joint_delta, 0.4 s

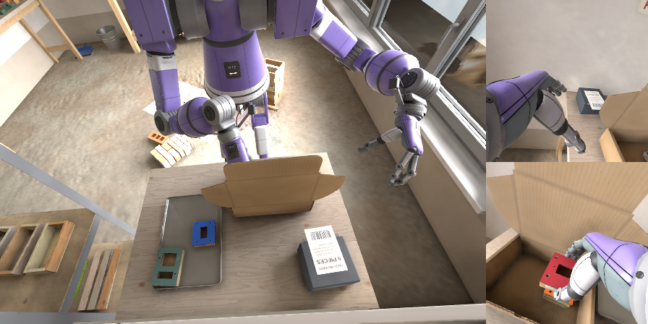R joints 34 14 -46 125 4 -91 58, 391 39 123, 0 31 -95, 100 0 0, 63, tips 15 9 124, 23 88 126, 7 87 125, -10 43 55. L joints 1 47 28 108 83 -55 19, 435 364 191, 24 -66 -71, -96 -26 -9, 96, tips 15 12 123, 21 -106 124, 4 -106 125, -13 -107 122. Torso joints 497. Base. Camera 743 50 690, -58 -6 -81, 4 99 -10

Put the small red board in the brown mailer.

R547404401370435528569485t501517498i499490500m500492500r500500500 L499499499501499500500500 B500500500
